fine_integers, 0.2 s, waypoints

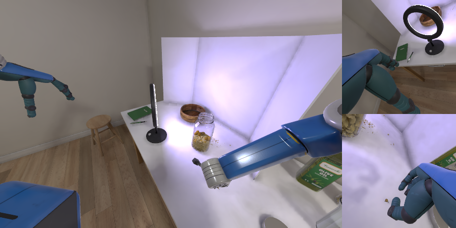R 446 -124 805, 0 0 -100, 67 -74 0, 11, tips 17 29 106, 18 65 108, 6 43 74. L 362 493 1165, 0 0 -100, -100 0 0, 96, tips 15 12 123, 21 -106 124, 4 -106 125. Base. Camera 139 25 1347, 81 22 -55, 26 -97 0
44615,-12378,80470,29276,11333,0,1070,1746,2866,10623,1759,6526,10767,621,4346,7429,36219,49341,116470,22204,-22200,-17,9600,1512,1198,12309,2121,-10567,12424,406,-10620,12530,0,0,0

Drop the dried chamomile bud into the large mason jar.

44529,-12442,78853,29292,11306,-23,1061,1748,2928,10601,1713,6554,10804,608,4359,7419,36266,49353,116505,22217,-22216,-22,9600,1512,1198,12309,2121,-10567,12424,406,-10620,12530,20,5,14
